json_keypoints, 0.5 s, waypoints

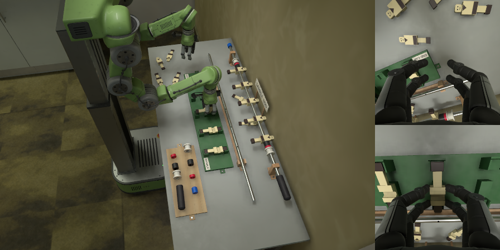R 425 -181 59, 0 0 -100, 0 100 0, 27, tips 18 -21 147, 18 22 146, -18 22 146, -18 -21 146. L 379 169 134, 0 0 -100, 41 91 0, 37, tips 18 27 146, 18 -27 146, -18 -27 146, -18 27 146. Base. Camera 179 -1058 1231, 9 56 -82, 99 -17 -1
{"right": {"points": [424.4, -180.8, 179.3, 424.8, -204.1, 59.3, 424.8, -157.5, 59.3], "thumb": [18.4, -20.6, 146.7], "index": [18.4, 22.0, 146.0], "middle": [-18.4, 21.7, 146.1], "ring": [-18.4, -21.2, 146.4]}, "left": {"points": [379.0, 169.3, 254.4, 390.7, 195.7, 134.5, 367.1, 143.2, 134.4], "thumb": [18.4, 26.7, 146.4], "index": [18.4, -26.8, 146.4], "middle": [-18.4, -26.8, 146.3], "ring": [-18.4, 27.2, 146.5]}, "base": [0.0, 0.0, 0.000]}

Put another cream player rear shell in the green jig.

{"right": {"points": [423.9, -179.9, 162.8, 424.7, -196.2, 42.9, 424.4, -164.7, 42.8], "thumb": [18.4, -12.9, 144.6], "index": [18.4, 12.1, 143.1], "middle": [-18.4, 13.1, 143.8], "ring": [-18.4, -12.2, 144.1]}, "left": {"points": [379.0, 169.4, 254.5, 390.7, 195.8, 134.5, 367.0, 143.3, 134.4], "thumb": [18.4, 26.3, 146.4], "index": [18.4, -26.6, 146.3], "middle": [-18.4, -26.5, 146.2], "ring": [-18.4, 26.9, 146.4]}}
